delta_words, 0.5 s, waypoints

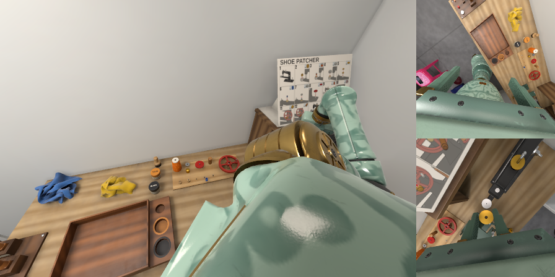R 425 400 455, 9 97 23, 89 2 -46, 31. L -336 84 66, 0 100 0, 50 0 87, 110. Base. Head -60 42. Camera 1451, 0 67 74, 100 0 0

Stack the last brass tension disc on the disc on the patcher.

R right 113 up 23 away 28 cw 8 close 10 L right 0 B500500500
